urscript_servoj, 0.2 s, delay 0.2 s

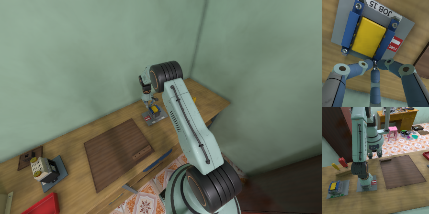R joints 10 50 74 1 51 -91, 601 -111 112, 0 0 -100, 16 99 0, 10, tips 0 -14 146, 11 6 146, -11 6 146. Torso joints 316. Base. Camera 34 164 768, 55 -39 -73, -58 -82 0
servoj([0.1802, 0.8768, 1.2924, 0.0170, 0.8979, -1.5966])
rq_move(237)
set_thumb([0.000, -0.014, 0.146])
set_index([0.011, 0.006, 0.146])
set_middle([-0.011, 0.006, 0.146])
set_torso([0.316])
set_base([0.000, 0.000, 0.0000])

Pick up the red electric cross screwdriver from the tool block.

servoj([0.1886, 0.8863, 1.2734, 0.0177, 0.9070, -1.6050])
rq_move(234)
set_thumb([0.000, -0.014, 0.147])
set_index([0.012, 0.007, 0.147])
set_middle([-0.012, 0.007, 0.147])
